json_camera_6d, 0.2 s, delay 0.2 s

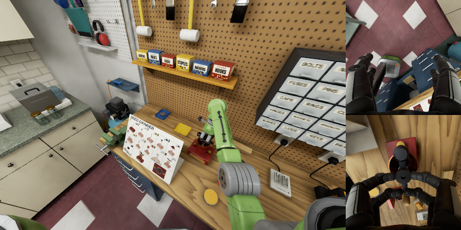R 215 150 732, 0 74 67, 69 -49 54, 24, tips 18 -20 130, 18 20 131, -18 9 127, -18 -9 127. L -673 381 386, 0 75 66, -19 -65 73, 126, tips 18 74 147, 18 -74 147, -18 -74 147, -18 74 147. Base. Head -2 42. Camera 792, 0 -75 -66
{"right": {"position": [0.215, 0.150, 0.732], "rotation": [-0.727, -0.459, 0.511, 0.687, -0.486, 0.540], "gripper": 0.024, "thumb": [0.018, -0.020, 0.130], "index": [0.018, 0.020, 0.131], "middle": [-0.018, 0.009, 0.127], "ring": [-0.018, -0.009, 0.127]}, "left": {"position": [-0.673, 0.381, 0.386], "rotation": [-0.981, 0.129, -0.146, -0.195, -0.652, 0.733], "gripper": 0.126, "thumb": [0.018, 0.074, 0.147], "index": [0.018, -0.074, 0.147], "middle": [-0.018, -0.074, 0.147], "ring": [-0.018, 0.074, 0.147]}, "base": [0.000, 0.000, 0.000], "head": [-0.041, 0.725]}

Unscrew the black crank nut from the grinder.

{"right": {"position": [0.216, 0.146, 0.730], "rotation": [-0.795, -0.405, 0.452, 0.607, -0.531, 0.591], "gripper": 0.009, "thumb": [0.018, -0.014, 0.128], "index": [0.018, 0.009, 0.126], "middle": [-0.018, 0.009, 0.127], "ring": [-0.018, -0.007, 0.126]}, "left": {"position": [-0.673, 0.381, 0.386], "rotation": [-0.981, 0.129, -0.146, -0.195, -0.652, 0.733], "gripper": 0.126, "thumb": [0.018, 0.074, 0.147], "index": [0.018, -0.074, 0.147], "middle": [-0.018, -0.074, 0.147], "ring": [-0.018, 0.074, 0.147]}, "base": [0.000, 0.000, 0.000], "head": [-0.041, 0.725]}
